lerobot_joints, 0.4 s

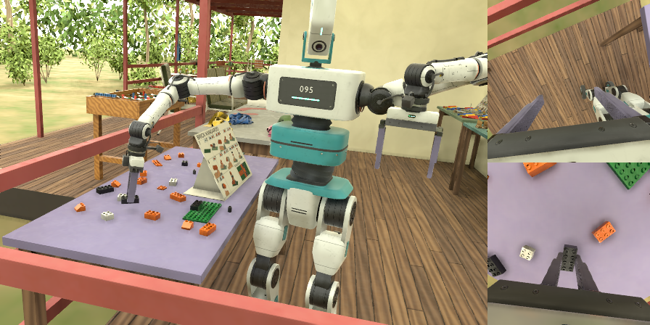R joints 62 81 -90 87 -100 58 -126, 399 -557 55, 9 -9 -99, 70 71 0, 30. L joints -3 113 12 125 114 -83 36, 328 362 325, 0 0 -100, 0 -100 0, 128. Torso joints 400. Base. Camera 1544 430 618, -88 -41 -26, -44 90 7
{"right_j1.pos": 62.4, "right_j2.pos": 81.0, "right_j3.pos": -90.3, "right_j4.pos": 86.7, "right_j5.pos": -99.7, "right_j6.pos": 57.9, "right_j7.pos": -125.6, "right_grip.pos": 24, "left_j1.pos": -3.2, "left_j2.pos": 113.4, "left_j3.pos": 11.9, "left_j4.pos": 124.5, "left_j5.pos": 113.9, "left_j6.pos": -83.5, "left_j7.pos": 36.3, "left_grip.pos": 100, "t1.pos": 399.9, "forward.pos": 0.0, "left.pos": 0.0, "turn_left.pos": 0.0}

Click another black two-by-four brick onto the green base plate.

{"right_j1.pos": 60.9, "right_j2.pos": 84.5, "right_j3.pos": -89.3, "right_j4.pos": 107.0, "right_j5.pos": -109.0, "right_j6.pos": 66.1, "right_j7.pos": -71.5, "right_grip.pos": 16, "left_j1.pos": -3.1, "left_j2.pos": 113.4, "left_j3.pos": 11.9, "left_j4.pos": 124.5, "left_j5.pos": 113.9, "left_j6.pos": -83.5, "left_j7.pos": 36.3, "left_grip.pos": 100, "t1.pos": 399.9, "forward.pos": 0.0, "left.pos": 0.1, "turn_left.pos": 0.0}
